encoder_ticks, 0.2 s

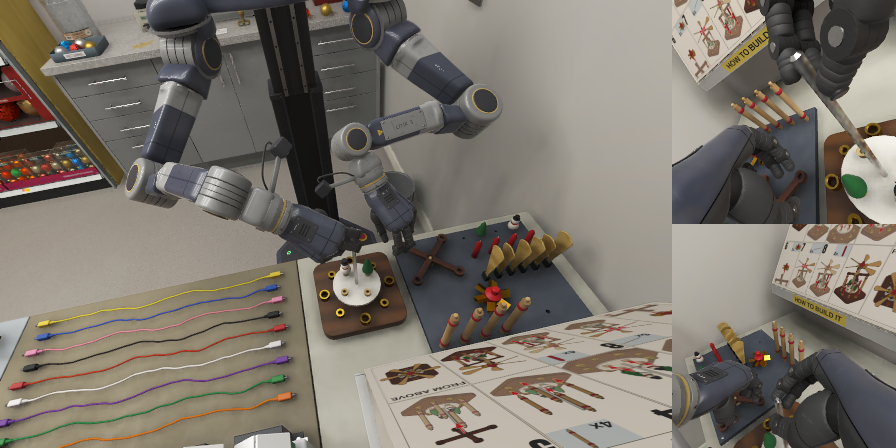R joints 28 58 -63 83 83 -65 17, 503 38 233, -38 52 -76, 81 59 0, 11, tips 14 33 124, 24 60 125, 6 60 126, -10 43 57, -22 41 51. L joints 34 60 -96 108 18 -102 94, 473 134 128, 6 8 -100, -89 -45 -9, 28, tips 14 -26 124, 24 -68 125, 6 -68 125, -10 -40 66, -22 -39 59. Torso joints 618. Base. Camera 883 -16 708, -65 5 -76, 19 98 -9
2365,2705,1333,2993,2995,1304,2236,11,14,33,124,24,60,125,6,60,126,-10,43,57,-22,41,51,2434,2734,955,3274,2253,885,3122,28,14,-26,124,24,-68,125,6,-68,125,-10,-40,66,-22,-39,59,618,0,0,2048

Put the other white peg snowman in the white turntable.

2396,2684,1308,3063,2906,1341,2359,17,15,31,124,24,63,125,6,63,126,-10,41,64,-21,39,57,2525,2742,955,3315,2264,853,3120,27,14,-25,124,24,-68,125,6,-68,125,-10,-40,66,-21,-39,59,617,0,0,2048
